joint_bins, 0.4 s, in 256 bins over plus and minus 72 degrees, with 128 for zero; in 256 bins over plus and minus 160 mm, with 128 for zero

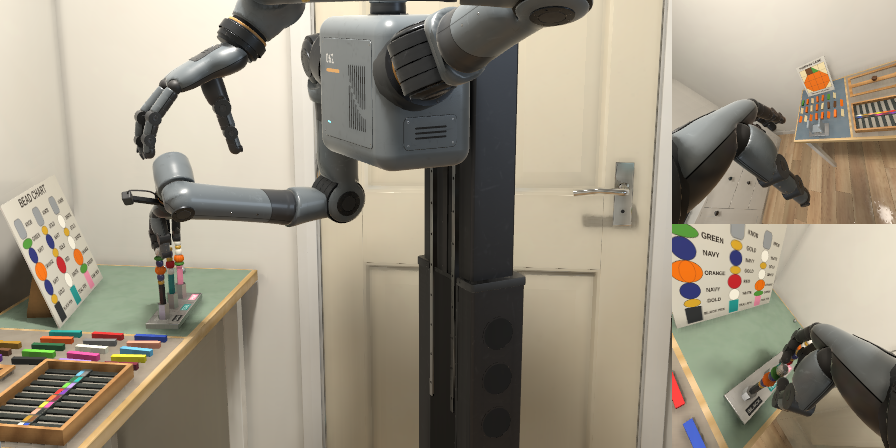R joints -11 10 -9 113 -33 -107 94, 387 -384 151, 1 -6 -100, -10 -99 6, 10, tips 17 27 108, 26 65 109, 6 44 75, -13 40 67. L joints 77 118 -64 128 -87 56 -143, 464 274 471, 6 -1 -100, -100 0 -6, 96, tips 17 13 122, 29 -106 123, 6 -107 125, -18 -107 121. Torso joints 804. Base. Camera 723 1416 639, -36 -90 -23, -93 38 -2

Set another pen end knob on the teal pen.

126 134 136 138 134 125 118 35 128 126 128 128 129 128 128 128 128 128 128 128 128 128 128 128 128 128 128 255 128 128 128 128 128 128 128 128 128 128 128 128 128 128 128 128
